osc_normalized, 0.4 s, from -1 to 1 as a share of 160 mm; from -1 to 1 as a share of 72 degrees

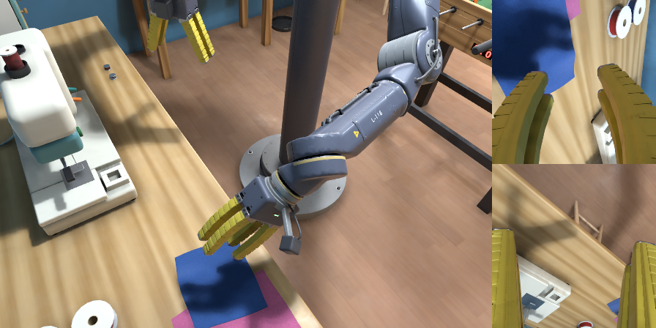R 582 0 971, 0 0 -100, -32 95 0, 110. L 841 378 852, 64 -33 -70, 62 -32 72, 52. Camera 1055 633 1445, -49 -45 -75, -67 74 0

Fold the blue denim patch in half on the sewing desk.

[0.000, 0.000, 0.000, 0.000, 0.000, 0.000, -1.00, 0.033, -0.022, -0.277, 0.026, 0.062, -0.002, 0.38]
